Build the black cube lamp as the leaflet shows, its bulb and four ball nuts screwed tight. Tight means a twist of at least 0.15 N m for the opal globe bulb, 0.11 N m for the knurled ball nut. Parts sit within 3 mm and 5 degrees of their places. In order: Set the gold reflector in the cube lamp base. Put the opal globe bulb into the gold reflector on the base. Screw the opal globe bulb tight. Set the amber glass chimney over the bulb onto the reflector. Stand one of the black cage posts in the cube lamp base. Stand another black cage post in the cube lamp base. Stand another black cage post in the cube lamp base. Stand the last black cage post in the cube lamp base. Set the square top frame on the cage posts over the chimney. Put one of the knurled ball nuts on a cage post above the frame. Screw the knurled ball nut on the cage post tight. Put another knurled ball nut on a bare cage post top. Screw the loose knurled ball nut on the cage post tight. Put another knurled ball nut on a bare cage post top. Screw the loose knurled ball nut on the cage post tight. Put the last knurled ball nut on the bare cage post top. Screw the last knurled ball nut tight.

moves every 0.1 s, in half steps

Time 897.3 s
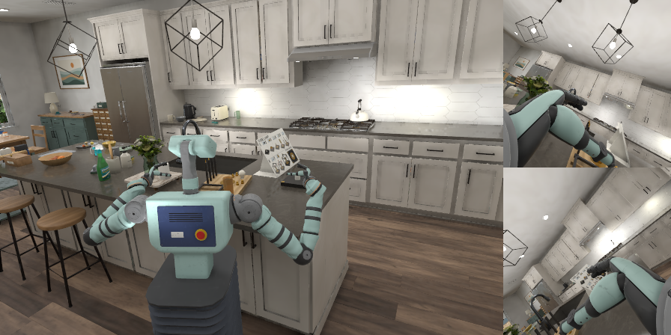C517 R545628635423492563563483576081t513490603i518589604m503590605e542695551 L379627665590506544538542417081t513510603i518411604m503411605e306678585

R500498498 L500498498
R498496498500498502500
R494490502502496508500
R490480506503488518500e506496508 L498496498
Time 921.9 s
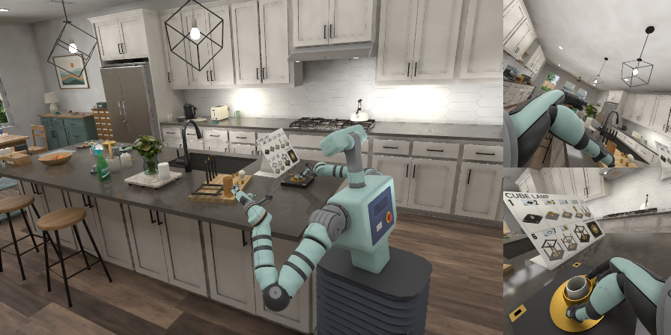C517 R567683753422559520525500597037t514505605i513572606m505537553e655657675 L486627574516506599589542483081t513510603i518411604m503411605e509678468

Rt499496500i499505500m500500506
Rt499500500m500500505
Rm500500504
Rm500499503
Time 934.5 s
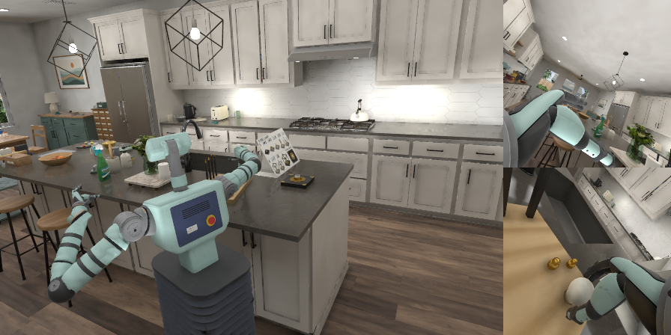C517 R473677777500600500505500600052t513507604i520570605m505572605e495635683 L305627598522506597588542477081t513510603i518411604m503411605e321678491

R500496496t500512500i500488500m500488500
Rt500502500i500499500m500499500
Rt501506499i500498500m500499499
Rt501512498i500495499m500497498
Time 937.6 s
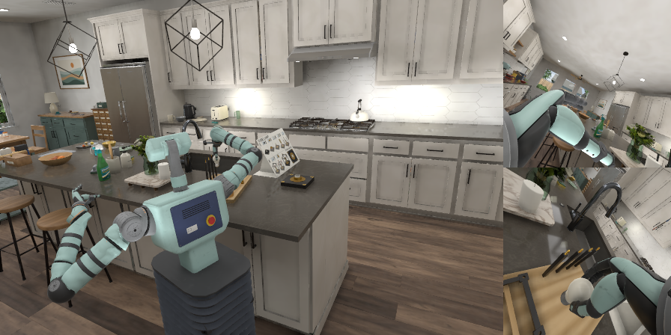C517 R436638744500600500483500599038t513514605i520564605m505564605e497619679 L305627598522506597588542477081t513510603i518411604m503411605e321678491

B497499501
B490498503
B483497505
B476495506
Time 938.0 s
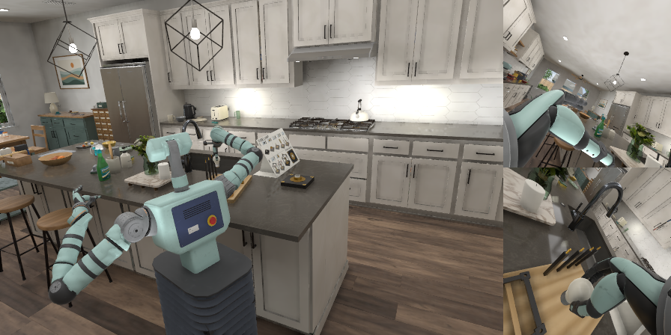C517 R437638743500600499482501598038t513514605i520564605m505564605e499619677 L307628596521506597588541478081t513510603i518411604m503411605e326678487

B470493508
B463492510
B457491512
B452490514
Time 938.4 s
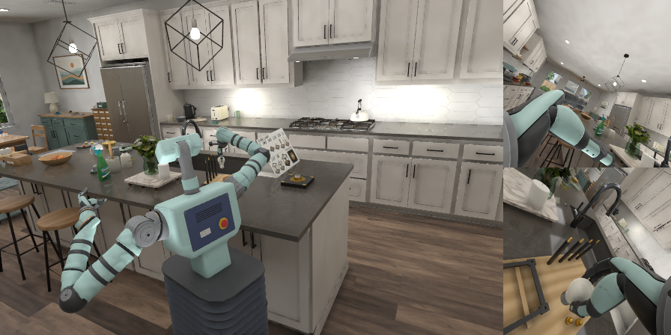C517 R446638734500600499479501598038t513514605i520564605m505564605e509619670 L321627583519506598589542481081t513510603i518411604m503411605e341678476

B447489515
B443487516
B439486517
B435486518
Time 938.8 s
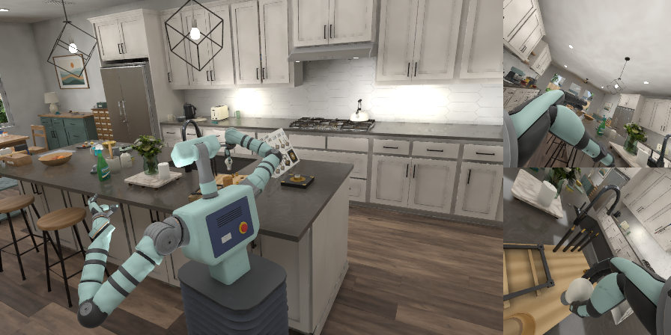C517 R459638721500600500474500597038t513514605i520564605m505564605e525619661 L341627564514506599590542485081t513510603i518411604m503411605e367678458

B433485519
B431485519
B430485519
B430484520
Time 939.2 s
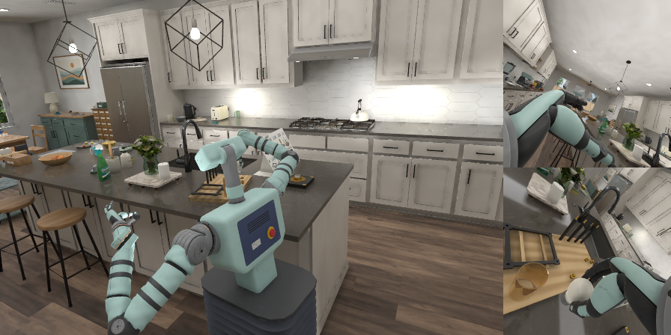C517 R476638706500600500469500595038t513514605i520564605m505564605e546619650 L368627543508506600590542490081t513510603i518411604m503411605e399678439

B431484520
B431485519
B433486518
B436486518
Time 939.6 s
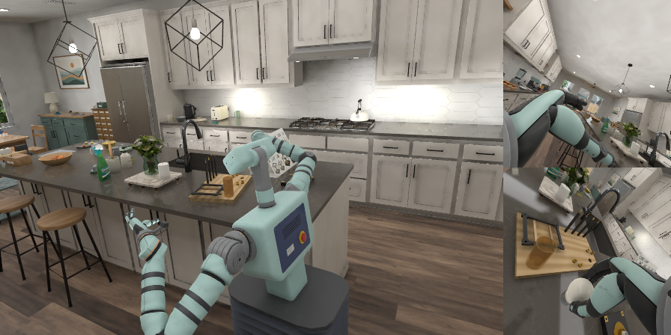C517 R494638692500600500463500593038t513514605i520564605m505564605e566619641 L395627523502506600591542496081t513510603i518411604m503411605e433678421

B439486517
B442487516
B447488515
B452490514
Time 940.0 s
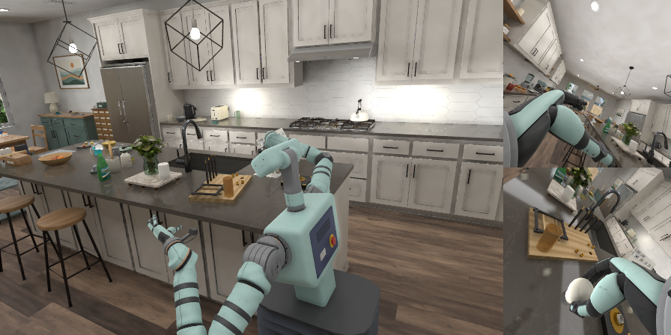C517 R510638682500600500459500591038t513514605i520564605m505564605e584619634 L420627508497506600591542500081t513510603i518411604m503411605e462678408

B458491512
B464492510
B470493508
B476495507
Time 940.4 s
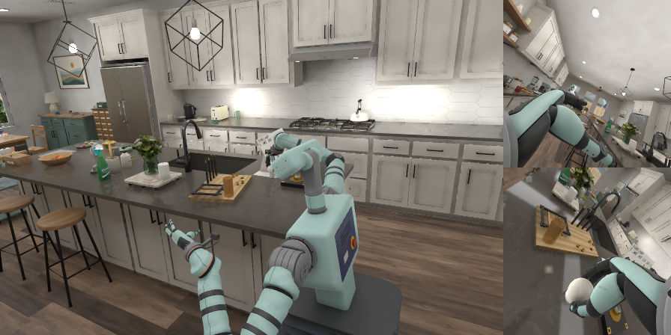C517 R520638675500600500456500590038t513514605i520564605m505564605e596619630 L436627498494506600591542503081t513510603i518411604m503411605e481678400

B483497505
B490498503
B496498501
B499493500
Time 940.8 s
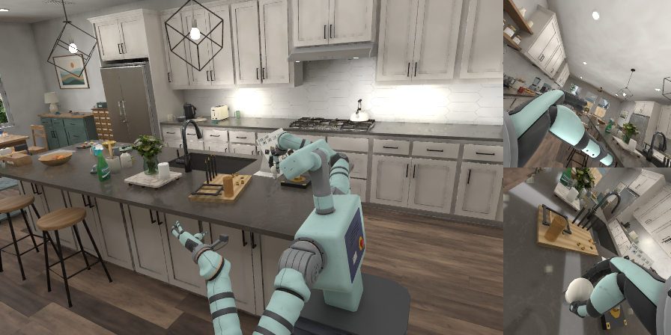C517 R524638673500600500455500589038t513514605i520564605m505564605e600619629 L441627495493506600591542504081t513510603i518411604m503411605e487678398

B500484500
B500473500
B500464500
B499455500
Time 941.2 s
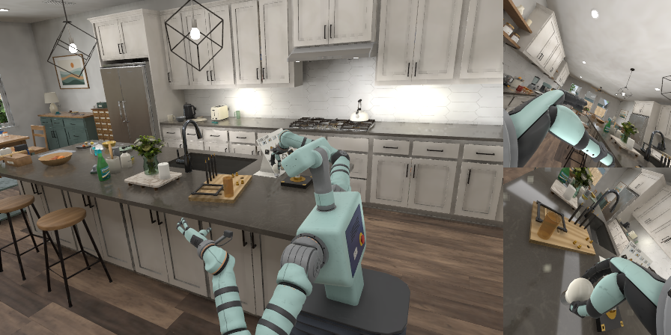C517 R528638682500600500455500589038t513514605i520564605m505564605e605619638 L445628504493506600591542504081t513510603i518411604m503411605e492678407

B498447499
B498442499
B499438500
B499434500
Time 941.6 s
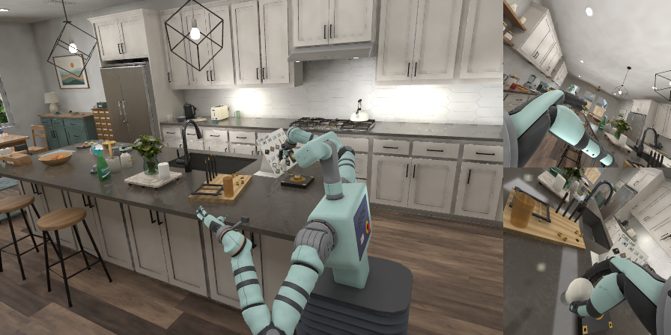C517 R541638704500600500455500589038t513514605i520564605m505564605e618619660 L458627527493506600591542504081t513510603i518411604m503411605e505678429

B498433500
B498433500
B498435500
B498440500
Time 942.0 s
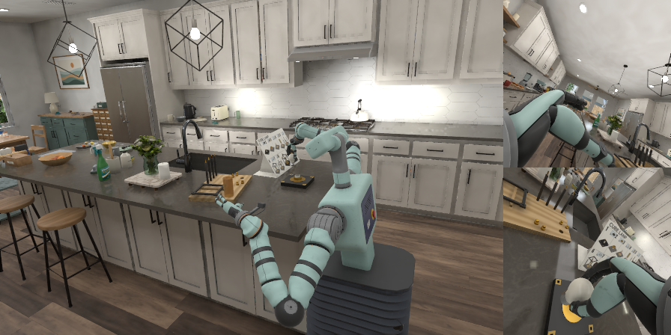C517 R556638730500600499455500589038t513514605i520564605m505564605e632619685 L473627553493506600591542504081t513510603i518411604m503411605e519678454

B499445500
B499452500
B499460500
B499469500
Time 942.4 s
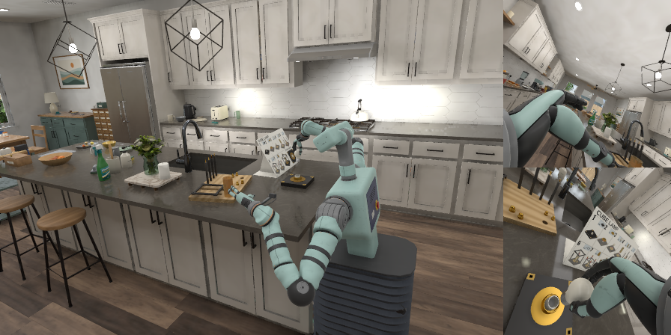C517 R566639749500600499455501589038t513514605i520564605m505564605e643619703 L483627572493506600591542504081t513510603i518411604m503411605e530678472

B499479500
B500489499
hold
hold
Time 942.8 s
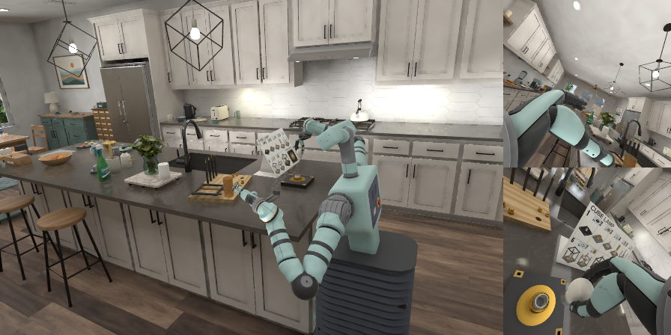C517 R570638754500600500455500589038t513514605i520564605m505564605e646619709 L486627577493506600591542504081t513510603i518411604m503411605e533678478

hold
hold
hold
R504498500
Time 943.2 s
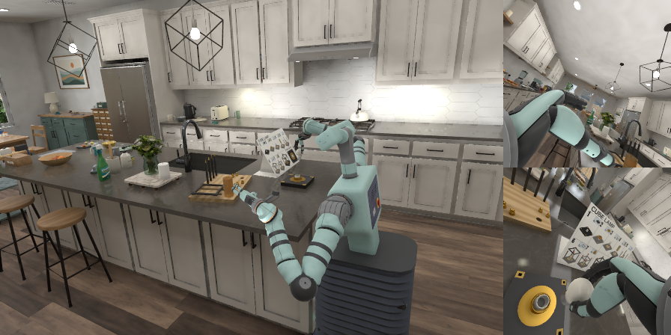C517 R569638754500600500455500589038t513514605i520564605m505564605e646619709 L486627576493506600591542504081t513510603i518411604m503411605e533678478

hold
hold
R498482496500496500500
R496466496500492500500
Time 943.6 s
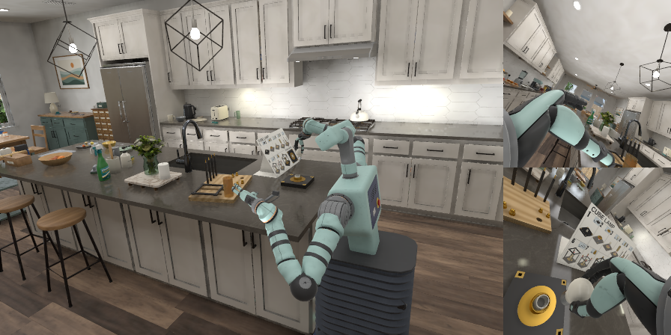C517 R569637754500600500454500589038t513514605i520564605m505564605e645620709 L486627576493506600591542504081t513510603i518411604m503411605e533678478

R492448496500486500500
R488440495500482500500
R488460495500476500500
R490496496502470500500
